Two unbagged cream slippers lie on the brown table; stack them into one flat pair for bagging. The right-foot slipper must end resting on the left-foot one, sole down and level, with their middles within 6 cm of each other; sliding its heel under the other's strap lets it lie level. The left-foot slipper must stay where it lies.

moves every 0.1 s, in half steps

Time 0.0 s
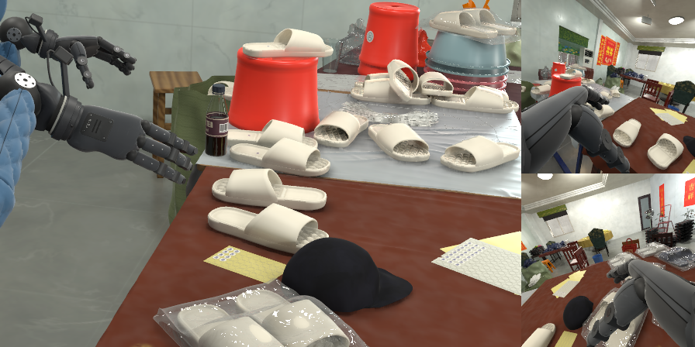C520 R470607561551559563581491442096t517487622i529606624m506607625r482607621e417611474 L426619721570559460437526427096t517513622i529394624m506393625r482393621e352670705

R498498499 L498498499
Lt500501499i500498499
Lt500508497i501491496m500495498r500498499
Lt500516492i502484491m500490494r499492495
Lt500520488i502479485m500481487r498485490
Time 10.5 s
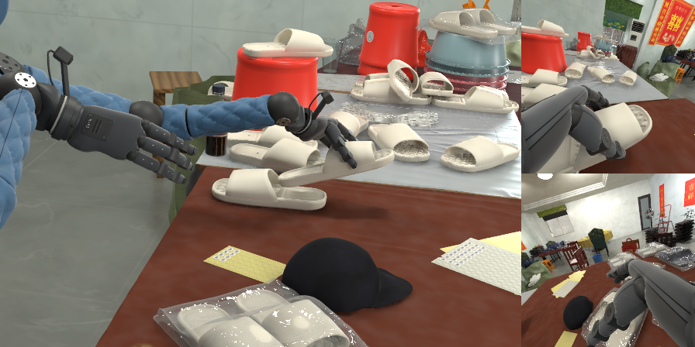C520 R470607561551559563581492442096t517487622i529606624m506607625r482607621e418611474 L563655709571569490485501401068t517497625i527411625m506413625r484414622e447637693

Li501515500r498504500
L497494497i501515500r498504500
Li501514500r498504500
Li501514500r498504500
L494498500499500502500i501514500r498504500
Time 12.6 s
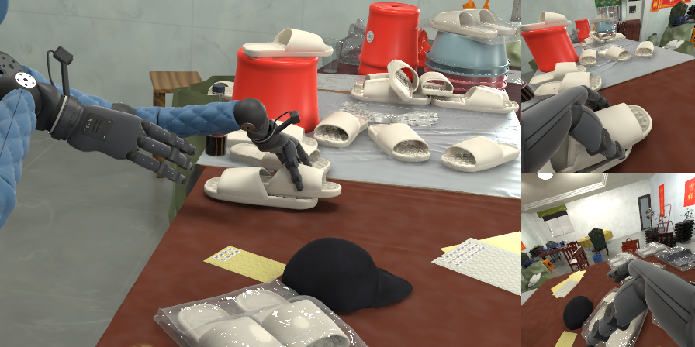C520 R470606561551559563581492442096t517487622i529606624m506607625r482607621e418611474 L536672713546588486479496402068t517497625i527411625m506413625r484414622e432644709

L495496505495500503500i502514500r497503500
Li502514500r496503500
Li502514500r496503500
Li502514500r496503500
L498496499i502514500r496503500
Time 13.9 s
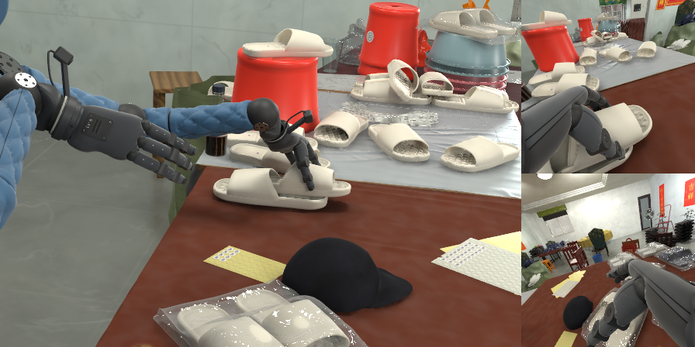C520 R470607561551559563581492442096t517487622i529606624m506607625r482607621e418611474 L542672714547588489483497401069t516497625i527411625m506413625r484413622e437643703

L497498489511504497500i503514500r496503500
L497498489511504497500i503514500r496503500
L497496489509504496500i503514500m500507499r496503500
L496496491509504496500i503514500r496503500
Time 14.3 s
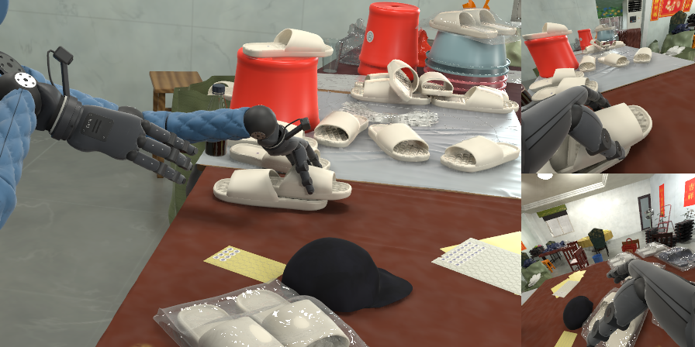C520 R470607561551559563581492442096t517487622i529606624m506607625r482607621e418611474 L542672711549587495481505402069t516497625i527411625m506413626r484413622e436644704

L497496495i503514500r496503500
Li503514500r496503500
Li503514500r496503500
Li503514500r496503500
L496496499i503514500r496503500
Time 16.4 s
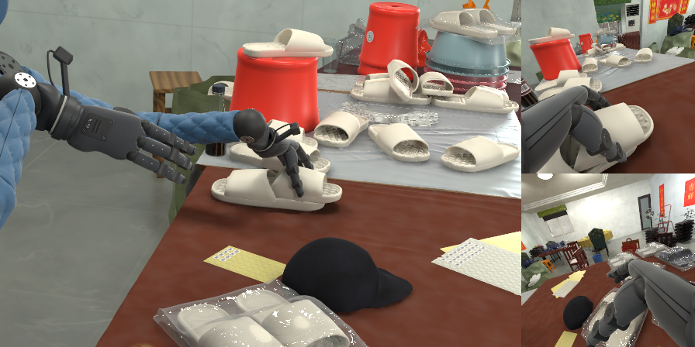C520 R470606561551559563581492442096t517487622i529606624m506607625r482607621e418611474 L537673711547588498479509403077t517502625i528408625m506410626r484411622e432646707

Lt500504499i501493500m500493499r499493500
Lt500514495i501487498m500483498r498482499
Lt500523490i502482495m500476495r498480497
Lt500523490i502483493m500482495r499485496
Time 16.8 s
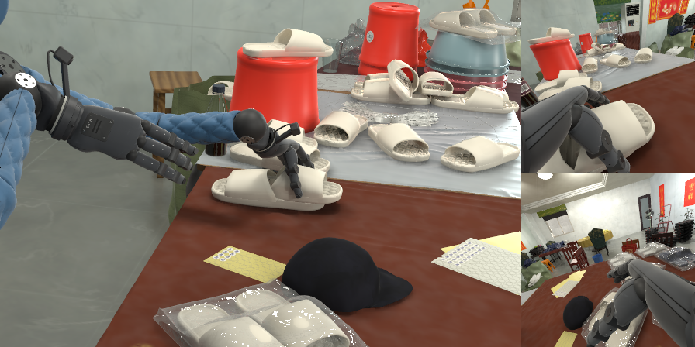C520 R470607561551559563581492442096t517487622i529606624m506607625r482607621e418611474 L537673711547588498479509403096t517519619i529392622m506390623r482392620e432646707

Lt500511495i501490495m500489496r499490495
Lt500501499m500496498r499494496
L496494499t500499500
L494480498t500498500r500498499
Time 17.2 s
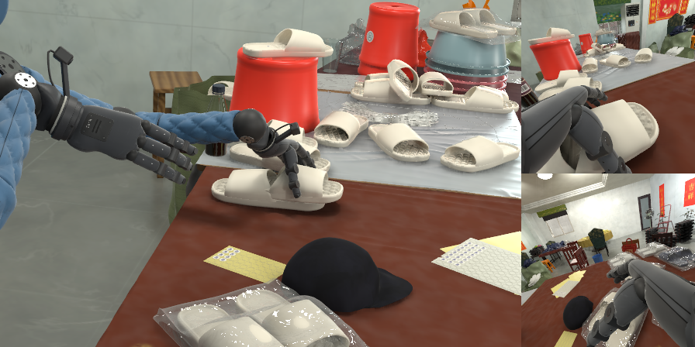C520 R470607561551559563581492442096t517487622i529606624m506607625r482607621e418611474 L536673711547588498479509403096t517523617i530385619m506384620r481385616e432646707

L492462500
L490442499e506478508
L484430498e505472510
L474424495
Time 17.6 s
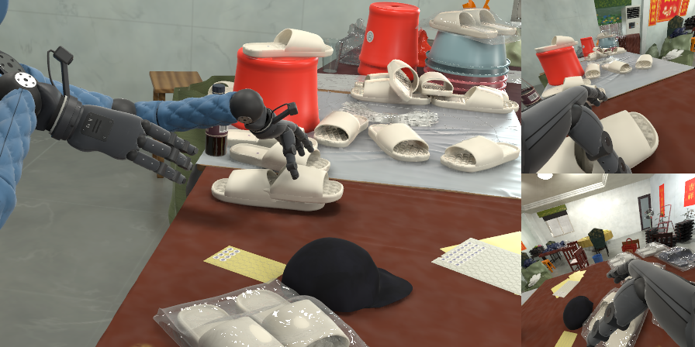C520 R470606561551559563581492442096t517487622i529606624m506607625r482607621e417611474 L534660711548588498480509403096t517521617i530385619m506384620r481384616e432642709

L464424488
L453424482
L443426480
L440432479
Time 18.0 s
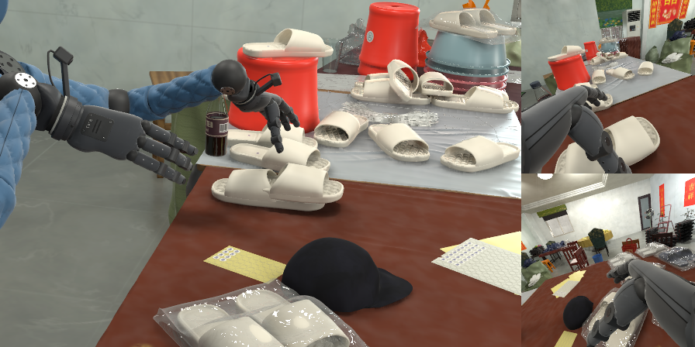C520 R470607561551559563581492442096t517487622i529606624m506607625r482607621e417611474 L523645707548588498480509403096t517521617i530385619m506384620r481384616e430638714

L444440478
L457454483e497482510
L470468487
L485482494
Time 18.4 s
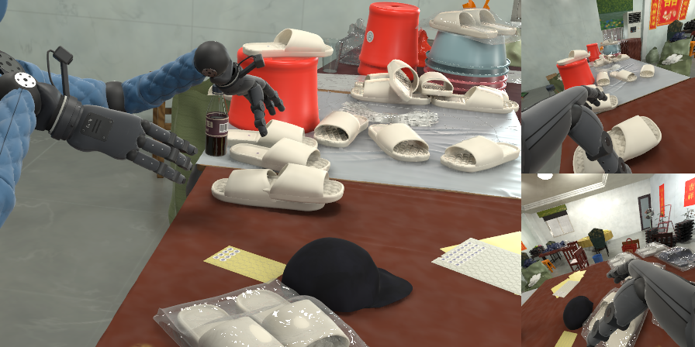C520 R470606561551559563581492442096t517487622i529606624m506607625r482607621e417611474 L515636704548588498480509403096t517521617i530385619m506384620r481384616e428634717

L495492496
hold
hold
hold
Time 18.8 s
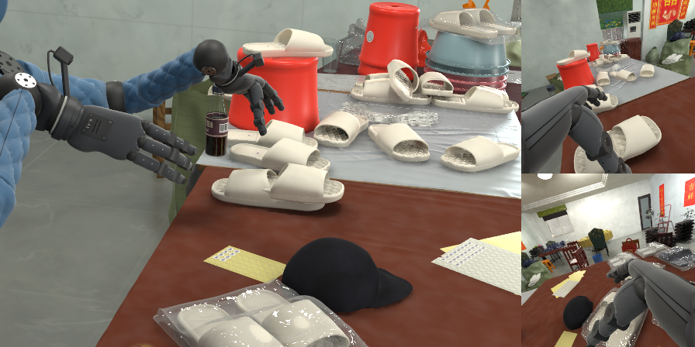C520 R470607561551559563581492442096t517487622i529606624m506607625r482607621e417611474 L515636704547588498479509403096t517521617i530385619m506384620r481384616e429634716

hold
hold
hold
hold
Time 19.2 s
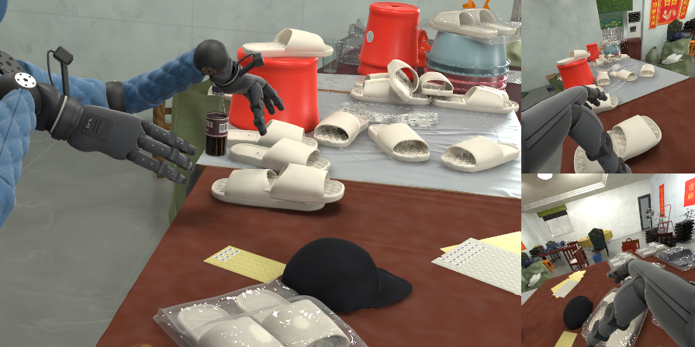C520 R470607561551559563581492442096t517487622i529606624m506607625r482607621e417611474 L515636704547588498479509403096t517521617i530385619m506384620r481384616e428634716

done
